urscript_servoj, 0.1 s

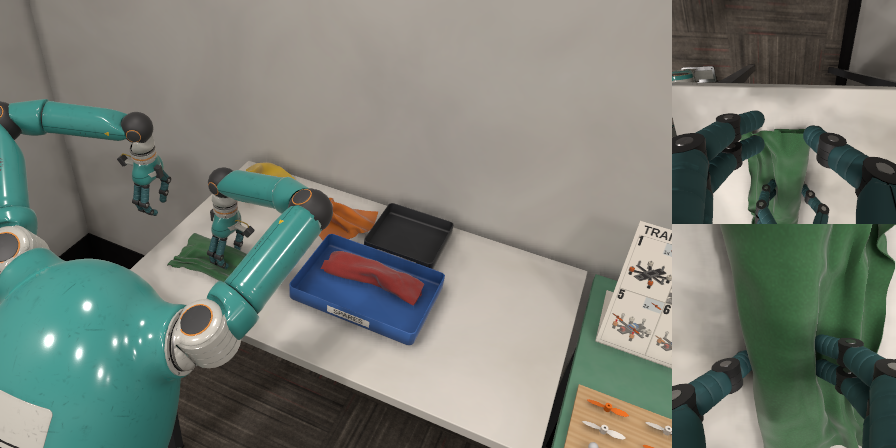R joints 138 47 -99 100 108 -73 -97, 490 -23 18, 0 0 -100, -100 9 0, 47, tips 0 -32 145, 12 32 146, -12 32 146. L joints 152 77 -100 116 -67 83 65, 466 170 136, 9 -1 -100, 100 -3 9, 32, tips 0 25 146, 12 -24 147, -12 -24 147. Torso joints 319. Base. Camera -546 -745 1163, 71 29 -64, 42 -91 5
servoj([2.4151, 0.8156, -1.7337, 1.7453, 1.8919, -1.2707, -1.7011]) # right
rq_move(161) # right
set_thumb([0.000, -0.032, 0.145]) # right
set_index([0.012, 0.032, 0.146]) # right
set_middle([-0.012, 0.032, 0.146]) # right
servoj([2.6482, 1.3361, -1.7408, 2.0276, -1.1669, 1.4418, 1.1306]) # left
rq_move(191) # left
set_thumb([0.000, 0.025, 0.146]) # left
set_index([0.012, -0.024, 0.147]) # left
set_middle([-0.012, -0.024, 0.147]) # left
set_torso([0.319])
set_base([0.000, 0.000, 0.0000])

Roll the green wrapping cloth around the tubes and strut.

rq_move(193) # right
set_thumb([0.000, -0.026, 0.144]) # right
set_index([0.012, 0.027, 0.146]) # right
set_middle([-0.012, 0.028, 0.146]) # right
rq_move(190) # left
